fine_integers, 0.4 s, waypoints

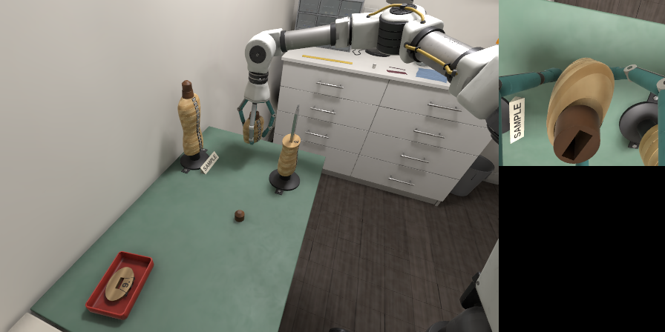R 556 -507 78, 1 0 -100, -91 42 -1, 58, tips 0 -34 199, 30 18 199, -31 19 199. Base. Camera 376 253 604, 18 -74 -65, -96 -28 5
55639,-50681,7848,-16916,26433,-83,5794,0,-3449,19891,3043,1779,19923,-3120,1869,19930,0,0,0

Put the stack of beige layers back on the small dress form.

49809,-46452,23808,-19145,24893,7,4294,0,-2380,19684,1776,983,19624,-1820,867,19630,0,1,-2
